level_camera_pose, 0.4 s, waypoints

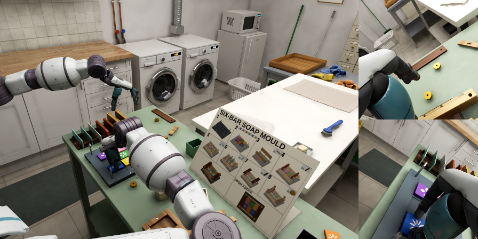R -245 683 759, 0 100 1, -64 0 77, 9, tips 21 37 153, 24 77 155, 9 56 79. L -262 595 1124, 0 100 0, -75 0 -66, 115, tips 21 9 152, 33 -123 156, 9 -129 154. Base. Camera 728, 2 52 86, 100 -4 0
R439671440500600501436500577009t500500500i500500500m500500500 L435649531500600500425500434115t500500500i500500500m500500500 B500500500

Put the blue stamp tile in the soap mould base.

R439670440500600501436500577016t500497500i499506500m500500511 L435650531500600500425500434084t500481501i500513499m500517500
